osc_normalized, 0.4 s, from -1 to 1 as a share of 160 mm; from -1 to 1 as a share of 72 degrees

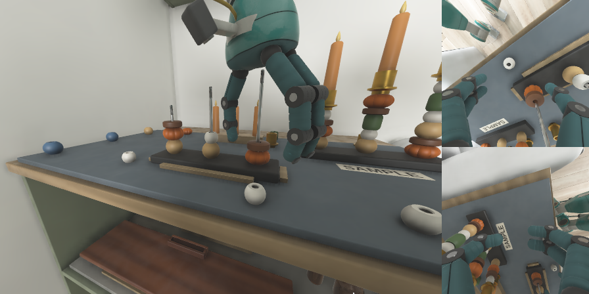R 317 -377 173, 1 -1 -100, -80 60 -1, 36, tips 0 -27 129, 12 26 130, -12 26 130. L 374 -70 91, 1 -10 -99, 88 47 -4, 98, tips 0 60 146, 12 -55 146, -12 -56 146. Base. Head -4 16. Camera 185 -7 132, 96 -7 -27, -7 -100 0

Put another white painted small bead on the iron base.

[0.000, 0.000, 0.000, 0.000, 0.000, 0.000, 0.42, 0.000, 0.000, 0.000, 0.000, 0.000, 0.000, 0.000, 0.000, 0.000, -0.130, 0.043, -0.040, 0.063, 0.009, 0.000, -0.11, 0.000, -0.057, 0.001, 0.000, 0.091, 0.000, 0.000, 0.090, 0.000, 0.000, 0.000, 0.000, 0.000, 0.000]
